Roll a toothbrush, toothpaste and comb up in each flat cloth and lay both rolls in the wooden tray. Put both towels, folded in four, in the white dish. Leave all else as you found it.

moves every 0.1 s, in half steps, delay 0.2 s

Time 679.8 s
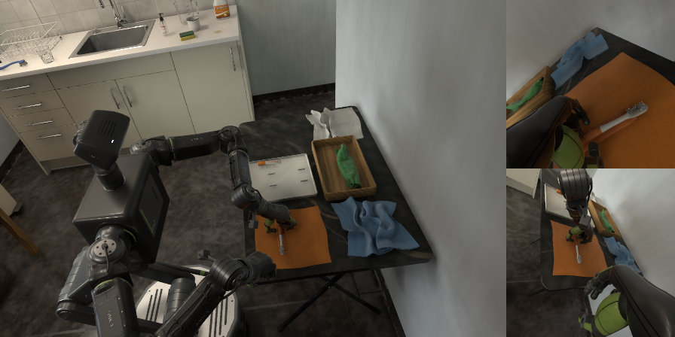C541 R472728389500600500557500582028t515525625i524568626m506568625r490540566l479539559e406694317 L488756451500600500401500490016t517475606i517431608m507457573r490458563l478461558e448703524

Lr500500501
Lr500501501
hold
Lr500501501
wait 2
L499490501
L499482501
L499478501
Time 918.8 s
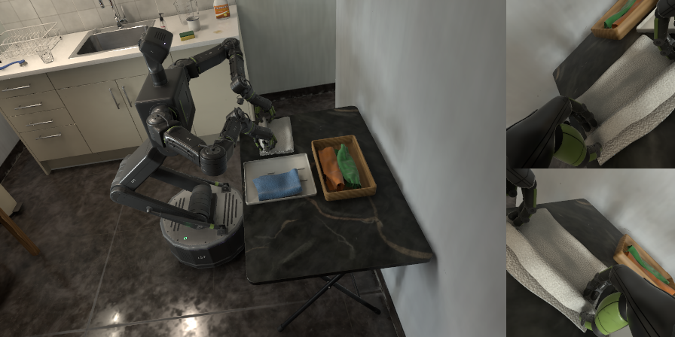C541 R477751568500600501598500518024t515527624i524566626m506567625r490540566l478539559e436695487 L478750620500600500401500514024t515473624i523433625m506434625r490460566l479461560e443687698

R497478500 L499480499
R497468500 L497470500
R497460500 L499458501
R497456500 L500454500
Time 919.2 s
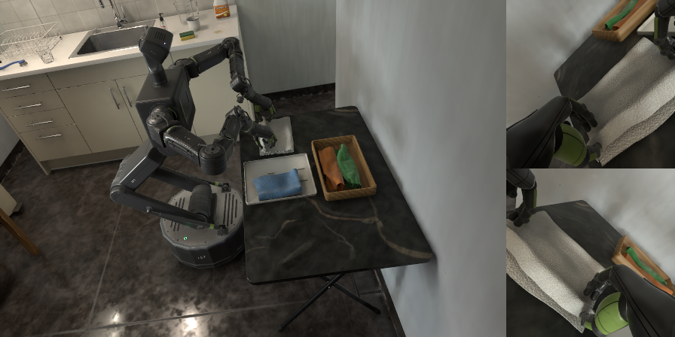C541 R477747568501600501598499518024t515527624i524566626m506567625r490540566l478539559e436693487 L478746620500600500401500513024t515473624i523433625m506434625r490460566l479461560e442685699

R500464500 L499462499
R500482500
hold
hold
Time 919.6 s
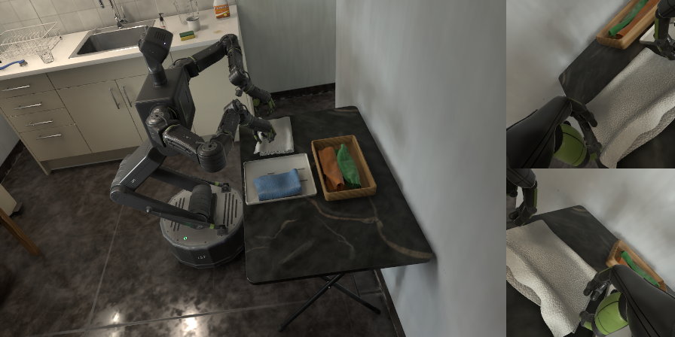C541 R477740568500600501598499518024t515527624i524566626m506567625r490540566l478539559e436690487 L478739620500600500401500514024t515472624i523433625m506434625r490460566l479461560e442681699

R492490503504488498500t500494500i500506500m500506500 L506492497500514500500t500507500i500494500m500494500
R486482503507474498500t500492500i500508500m500508500 L513486495499528499500t500519500i500482500m500482500e486488515
R483482503508468497500 L515484492499534499500t500530500i500471500m500471500e486490515
R485484508508468497500 L514488491500534500500t500530499i500470500m500471501
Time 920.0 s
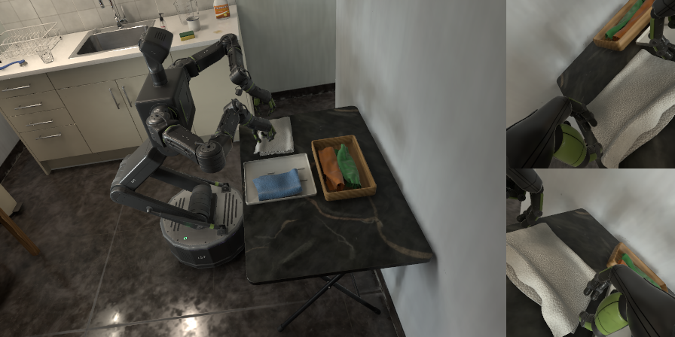C541 R476738568501600503596498527033t515523624i524571626m506571625r490540566l478539559e433690484 L480738619500600500403500524037t515479625i523427625m506427625r490460566l479461560e440680701

R486486509508468497500 L515490490500534500500m500476500
R488488510508468497500 L515492490500534500500t500513498
R488490510510468498500e478498482 L514494488500534500500i500496499m500494499
R489492512510468498500e481496485 L511494486499534499500e500498500
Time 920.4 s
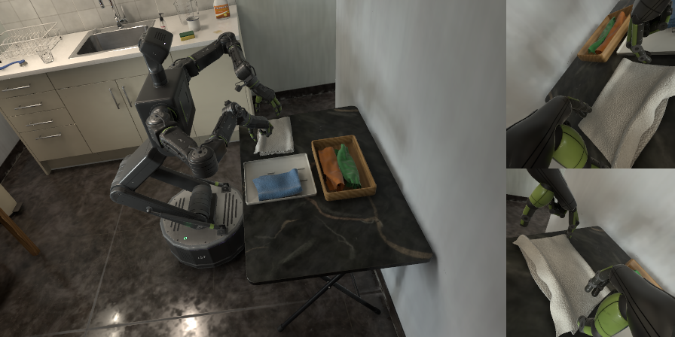C541 R473736570502600510587494549040t515520624i524574626m506574625r490540566l478539559e428690479 L483736617500600501412500548096t515509624i524397625m506395626r490460566l479461560e439680702

R490494513508468497500 L511496486499534499500
R490496513510468495500 L510498487500534500500
R492496514511470494500 L509498484500532500500
R493498516510472493500 L508500483500530500500
